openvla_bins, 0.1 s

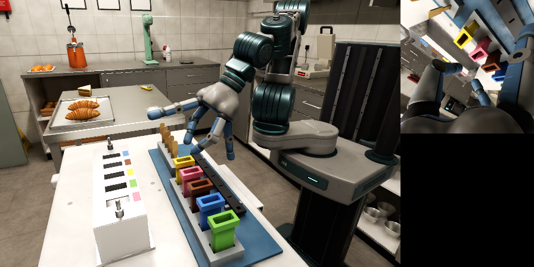R -18 23 584, -54 83 13, 37 38 -85, 36, tips 0 -27 158, 124 0 138, 0 28 158, -124 0 138. Base. Camera 1297, 0 -91 -41

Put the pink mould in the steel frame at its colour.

128 132 130 128 128 128 56 128 128 128 128 128 128 128 128 128 128 128 128 128 128 128
